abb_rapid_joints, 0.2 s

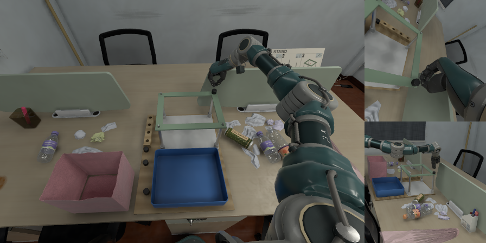R joints 72 55 -63 46 104 -68 -68, 653 -454 1005, 11 -9 -99, 66 75 0, 0, tips 15 42 123, 24 52 124, 6 51 124, -10 43 57, -22 41 51. Torso joints 752. Base. Head -24 49. Camera 126 -38 1470, 60 -26 -76, -41 -91 0
MoveAbsJ [72.3,55.5,-62.8,46.5,104.3,-68.1,-68.5], vmax, fine, tool0;
g_MoveTo 0.0;
Set_thumb [15.4,42.2,122.6];
Set_index [23.6,51.8,124.2];
Set_middle [6.2,51.2,123.9];
Set_ring [-10.2,42.7,56.8];
Set_little [-21.7,41.2,51.5];
Set_torso [751.9];
Set_base [0.0,0.0,0.0];
Set_head [-24.0,48.9];

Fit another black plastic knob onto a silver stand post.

MoveAbsJ [72.1,55.9,-62.8,47.3,104.3,-67.8,-68.1], vmax, fine, tool0;
Set_thumb [15.4,42.2,123.6];
Set_index [22.6,51.8,124.2];
Set_middle [6.2,51.2,124.9];
Set_ring [-10.2,43.3,56.1];
Set_little [-21.2,40.8,51.9];
Set_base [0.0,0.1,0.0];
